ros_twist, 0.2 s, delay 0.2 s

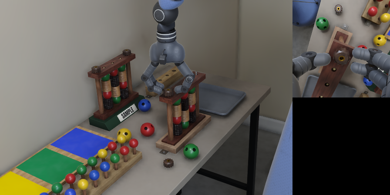R 587 16 209, 0 1 -100, 89 46 0, 37, tips 0 -31 159, 15 29 160, -15 29 160. Base. Camera -247 945 840, 63 -62 -46, -73 -68 -7

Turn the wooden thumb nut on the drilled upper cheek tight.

twist: {linear: {x: 0.003, y: 0.004, z: 0.000}, angular: {x: 0.00, y: 0.01, z: 1.67}}
gripper: {position: 0.037}
thumb: {thumb_x: 0.000, thumb_y: 0.000, thumb_z: 0.000}
index: {index_x: 0.000, index_y: 0.000, index_z: 0.000}
middle: {middle_x: 0.000, middle_y: 0.000, middle_z: 0.000}
cmd_vel: {linear: {x: 0.000, y: 0.000}, angular: {z: 0.00}}
